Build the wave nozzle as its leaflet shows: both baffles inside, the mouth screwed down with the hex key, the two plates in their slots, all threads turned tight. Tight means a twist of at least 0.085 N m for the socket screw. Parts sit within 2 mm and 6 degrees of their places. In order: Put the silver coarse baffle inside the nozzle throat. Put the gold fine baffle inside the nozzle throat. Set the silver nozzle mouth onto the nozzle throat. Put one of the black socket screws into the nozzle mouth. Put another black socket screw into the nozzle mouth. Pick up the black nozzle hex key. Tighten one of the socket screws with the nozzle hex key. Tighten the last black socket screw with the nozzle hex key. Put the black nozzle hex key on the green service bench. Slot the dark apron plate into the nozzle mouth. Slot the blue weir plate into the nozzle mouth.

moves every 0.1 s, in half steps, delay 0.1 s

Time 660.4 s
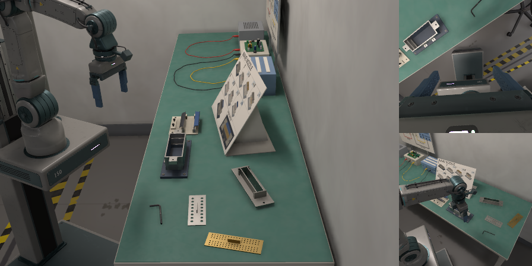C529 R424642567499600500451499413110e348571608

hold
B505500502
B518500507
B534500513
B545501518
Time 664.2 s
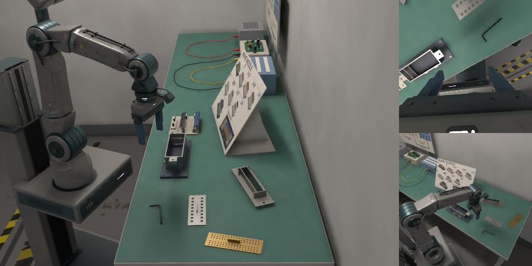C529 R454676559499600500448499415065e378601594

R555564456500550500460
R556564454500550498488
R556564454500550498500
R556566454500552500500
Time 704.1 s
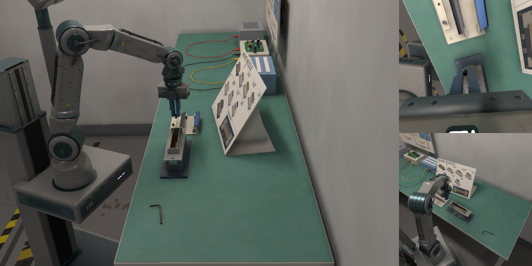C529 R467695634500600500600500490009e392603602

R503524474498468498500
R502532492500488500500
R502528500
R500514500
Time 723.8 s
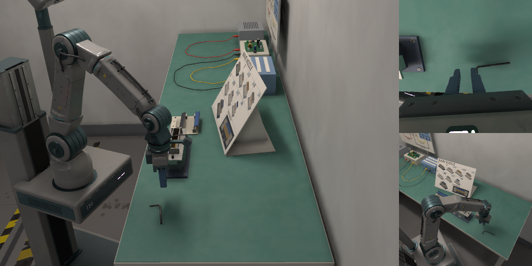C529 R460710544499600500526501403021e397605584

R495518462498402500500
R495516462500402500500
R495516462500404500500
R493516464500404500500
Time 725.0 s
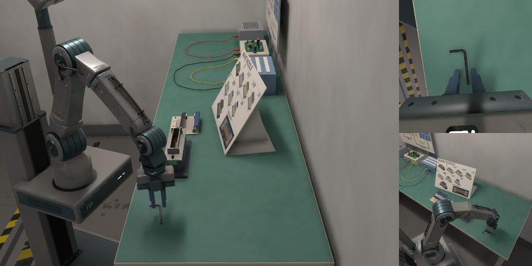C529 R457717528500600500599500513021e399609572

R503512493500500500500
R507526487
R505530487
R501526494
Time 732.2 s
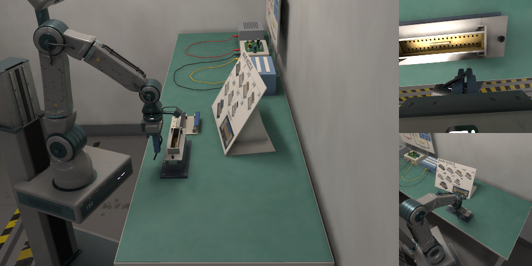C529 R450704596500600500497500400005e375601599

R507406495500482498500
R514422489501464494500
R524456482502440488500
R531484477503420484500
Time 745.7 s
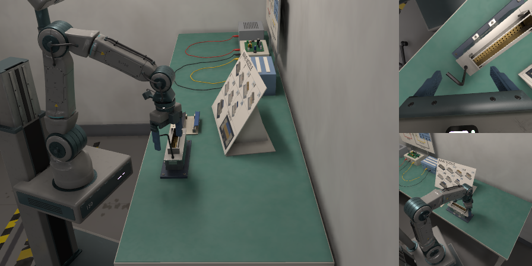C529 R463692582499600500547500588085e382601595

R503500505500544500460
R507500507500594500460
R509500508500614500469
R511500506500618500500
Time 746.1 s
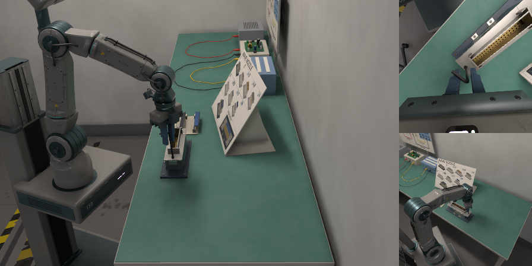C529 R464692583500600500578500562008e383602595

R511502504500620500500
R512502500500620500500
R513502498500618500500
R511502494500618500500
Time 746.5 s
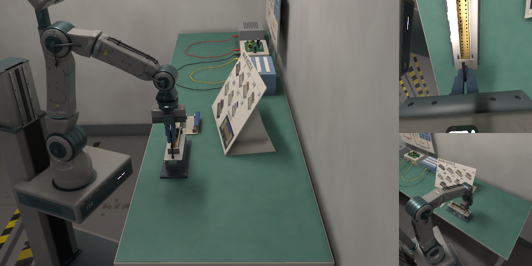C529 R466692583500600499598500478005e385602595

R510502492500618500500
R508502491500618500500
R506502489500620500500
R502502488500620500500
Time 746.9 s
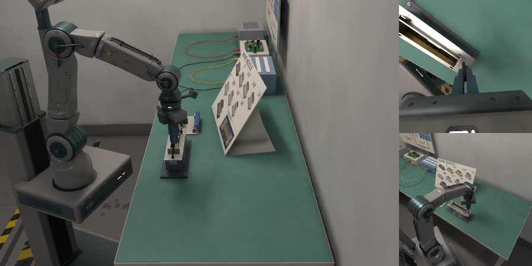C529 R468692582500600499544500410005e387602594

R500502488500618500500
R498502487500618500500
R494502489502618500500
R492502490500618500500
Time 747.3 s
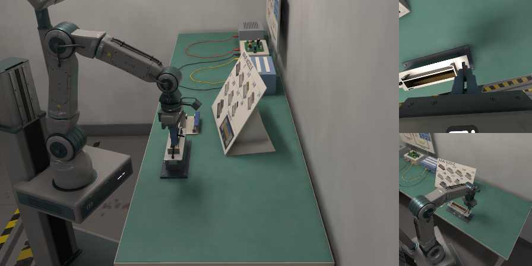C529 R468692579500600499458499409005e388602594

R489502492500620500500
R489502494500620500500
R488502498502618500500
R488502500502618500500
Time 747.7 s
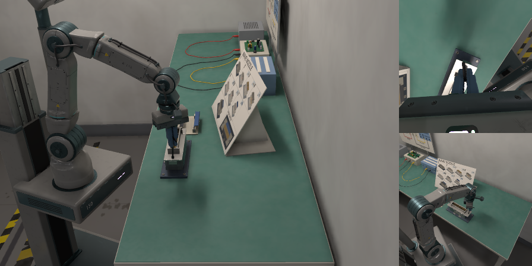C529 R466692577500600499403500476005e386602595

R487502502502618500500
R489502506500618500500
R490502508500620500500
R492502511502620500500
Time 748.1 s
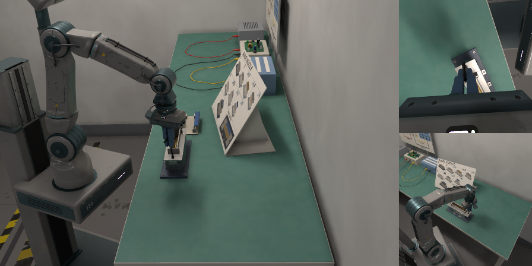C529 R464692578500600499420500560005e383602595

R494502511502618498500
R496502511502610500500
R498500508500570500500
hold
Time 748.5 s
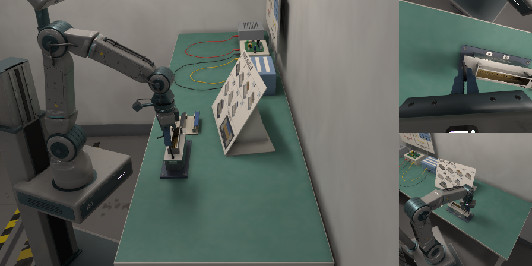C529 R462692580499600500490500599005e382601596

hold
hold
R500500500502500500525
hold
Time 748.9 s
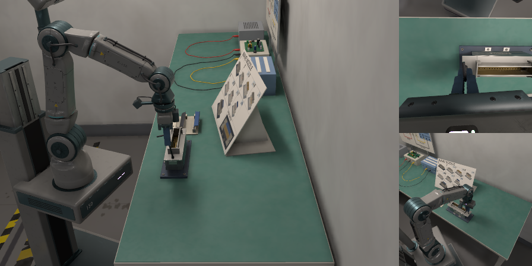C529 R462692580499600500494500600013e382601596

hold
R500500500
R501500496500474500540
R502500492500426500540
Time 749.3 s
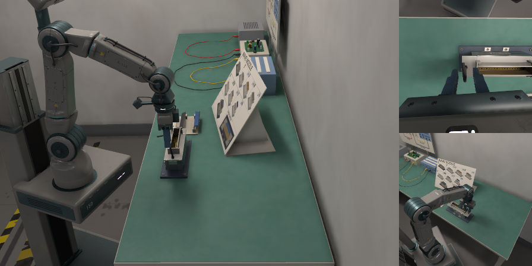C529 R462692580499600500487500599059e383601596

R504500489500394498540
R506500489500384498530
R510500492498382500500
R511500494498380500500
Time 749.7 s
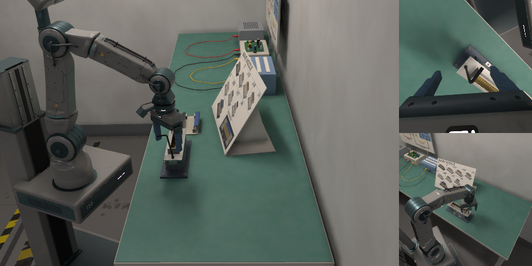C529 R464692578500600500418500557100e384602595

R511500496500382500500
R513500498500382500500
R512500502500382500500
R511500504500382500500
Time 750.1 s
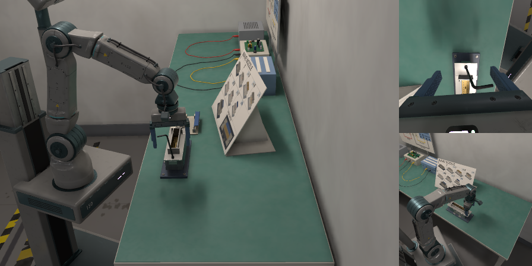C529 R466692577500600500404500471100e386602594

R511500506500382500500
R509500508498382500500
R506500509498382500500
R504500511500382500500
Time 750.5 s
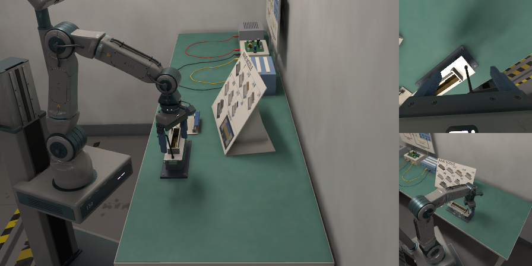C529 R468692579500600499462500408100e387602594

R502500513500382502500
R497500514500382500500
R496500511500382500500
R494500509500382500500
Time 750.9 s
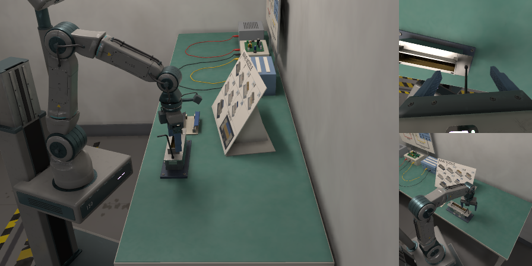C529 R468692582500600500548500412100e387602594

R492500509500382500500
R488500508500382500500
R489500504500382500500
R487500502500382500500
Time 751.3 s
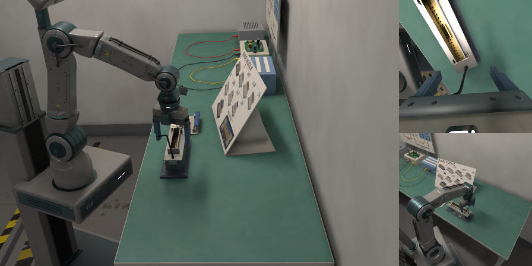C529 R466693583499600500598501482100e385602595

R488500500500382500500
R489498496500382498500
R489500492500382498500
R489500492498382500500
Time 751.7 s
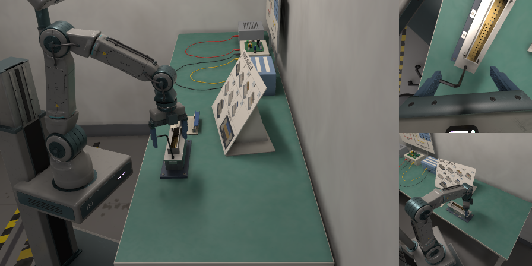C529 R464692582500600500576500565100e383601595

R493500493498408500460
R497500495500454500460
R498500498500486500460
R500500500500498500460
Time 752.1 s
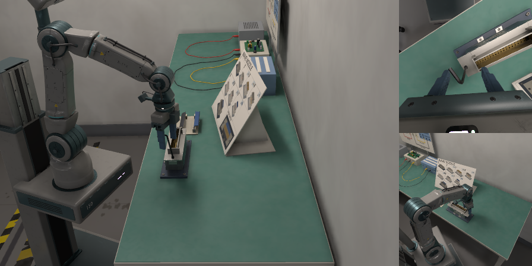C529 R463693581500600500542501591058e382601595

R502500500500500500460
R500500500500500500473
hold
hold
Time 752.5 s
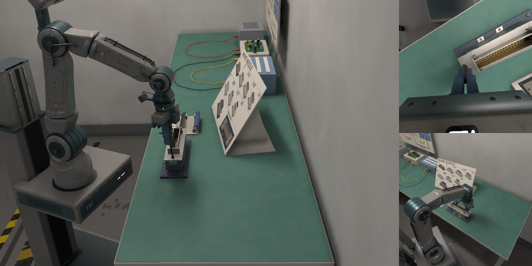C529 R463693581500600499542501591005e382601595

hold
R503500505502550500500
R506500509502600500500
R508500510502618500500
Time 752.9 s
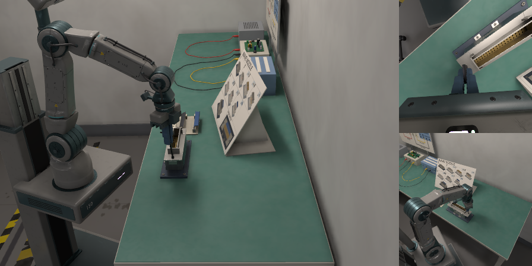C529 R463693582500600499571500570005e383601595

R511500508500618500500
R511500504502618500500
R512500502502618500500
R513500498502618500500
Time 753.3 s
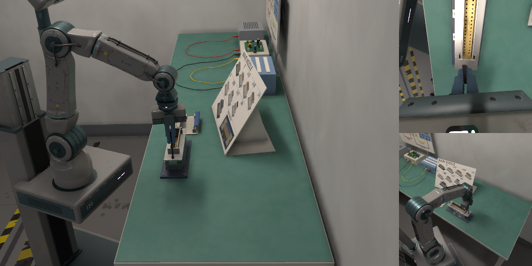C529 R466693583500600499599500489005e385602595

R513500496500618500500
R511500494500620498500
R508500491500620498500
R506500489500618498500
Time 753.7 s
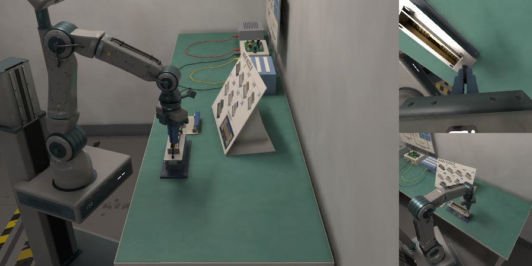C529 R468693582500600499553500416005e387602594

R504500489500618500500
R502500488500618500500
R498500487500618498500
R496500489500618498500
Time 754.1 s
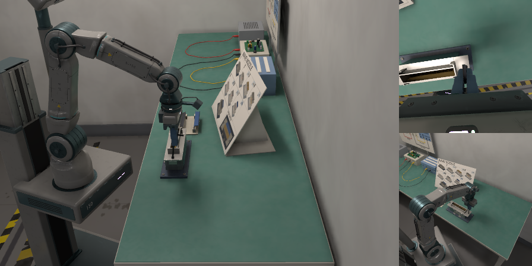C529 R468693579499600500468499405005e388602594

R494500489500620500500
R491502492500620500500
R489500494500618500500
R489500496500618500500
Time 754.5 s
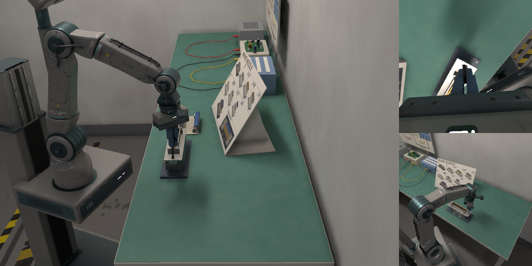C529 R467693577500600500406500465005e386602594

R488500498500618500500
R487500502500618500500
R489500504500618500500
R489500506500620500500
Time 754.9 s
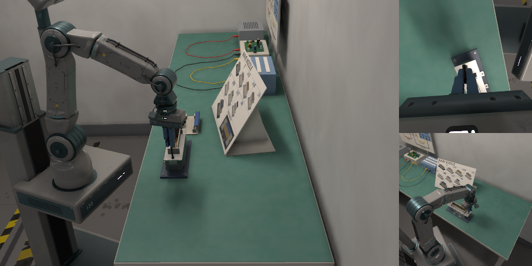C529 R464693578500600499414500551005e384602595

R490500508502620500500
R494500511502618500500
R496500511500610500500
R498500508500570500500
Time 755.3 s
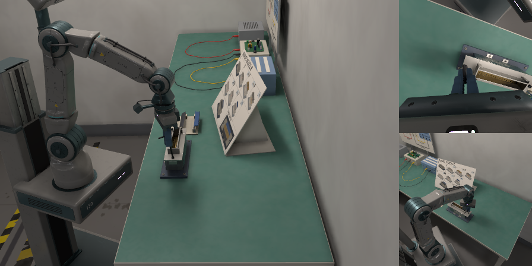C529 R463693580500600499483501599005e382601596

hold
hold
hold
R500500500500500500525
hold
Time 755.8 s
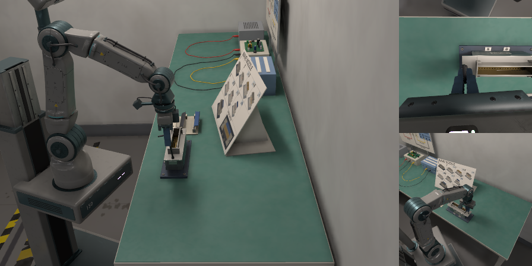C529 R462693580500600500494500600005e382601596

hold
hold
R500500498500474500540
R502500492500426500540
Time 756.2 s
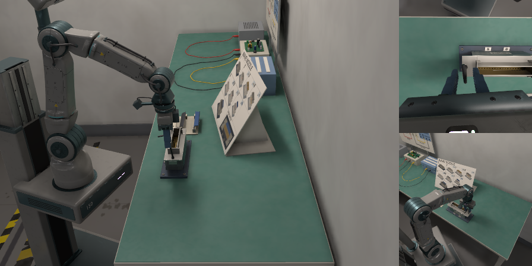C529 R462693580500600500492500600044e382601596

R504500489500394500540
R506500489500384500530
R508500491500382500500
R509500494500380500500
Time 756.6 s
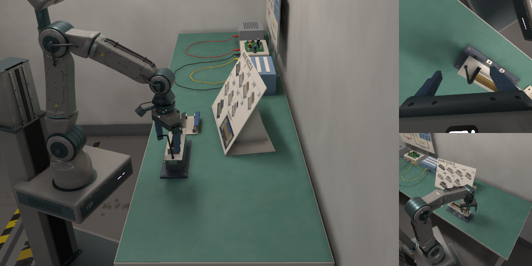C529 R464693578500600500424500565100e384602595

R511500496500382500500
R513500498500382500500
R512500500498382500500
R511500504498382500500
